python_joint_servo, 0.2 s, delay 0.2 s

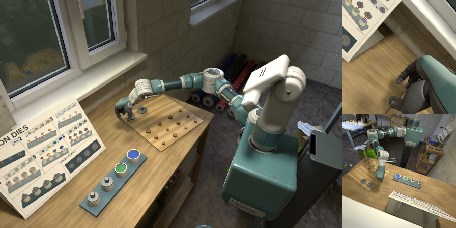R joints 85 45 -89 89 -119 60 -135, 662 -163 114, 0 0 -100, 99 11 0, 16, tips 15 26 124, 15 69 126, 6 44 74, -10 40 66, -22 39 60. Torso joints 645. Base. Camera 118 525 889, 30 -70 -65, -90 -44 6
arm.servo_j([1.489, 0.791, -1.550, 1.553, -2.069, 1.041, -2.358])
arm.gripper.move(0.016)
arm.move_thumb(0.015, 0.026, 0.124)
arm.move_index(0.015, 0.069, 0.126)
arm.move_middle(0.006, 0.044, 0.074)
arm.move_ring(-0.010, 0.040, 0.066)
arm.move_little(-0.022, 0.039, 0.060)
torso.move(0.645)
base.move(0.000, 0.000, 0.000)

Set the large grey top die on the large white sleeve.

arm.servo_j([1.452, 0.830, -1.536, 1.318, -1.990, 0.948, -2.540])
arm.move_index(0.015, 0.068, 0.126)
arm.move_little(-0.021, 0.039, 0.060)
